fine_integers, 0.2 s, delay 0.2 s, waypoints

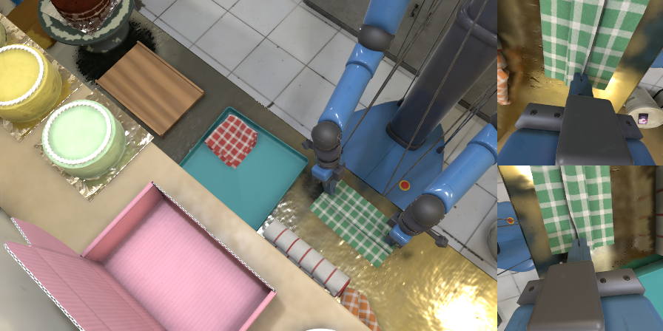R 491 -32 849, 20 37 -91, 98 0 22, 2. L 489 192 846, 22 0 -97, -97 0 -22, 2. Base. Camera 864 76 2078, -20 -26 -94, -68 73 -5
49084,-3164,84905,-20431,-21441,-6374,216,48877,19228,84603,-21059,20975,-2383,239,0,0,0

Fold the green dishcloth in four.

46736,-3176,84791,-20406,-21323,-6167,152,46556,19165,84468,-20935,20848,-2621,220,-1,-42,4
